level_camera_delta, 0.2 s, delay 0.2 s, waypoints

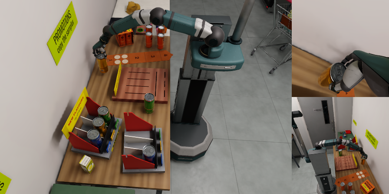R -336 1029 1197, 11 99 -10, -93 13 33, 41, tips 15 8 124, 16 85 126, 6 44 64. Base. Camera 2110, 0 78 62, 100 1 0

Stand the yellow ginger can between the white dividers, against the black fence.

R544404484500501499486t501525497i502475497m500501498 B500500499
